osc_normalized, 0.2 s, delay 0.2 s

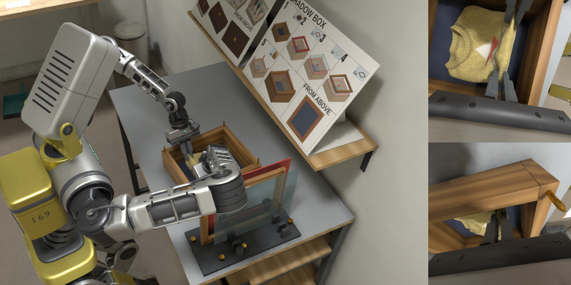R 432 -47 873, 1 39 -92, -100 2 0, 7. L 435 67 873, -1 -39 -92, -100 2 0, 8. Base. Camera -13 -798 1945, 38 58 -72, 84 -54 0

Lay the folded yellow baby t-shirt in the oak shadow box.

[0.000, 0.000, 0.000, 0.000, 0.000, 0.000, 0.53, 0.000, 0.000, 0.000, 0.000, 0.000, 0.000, 0.59, 0.000, 0.000, 0.000]
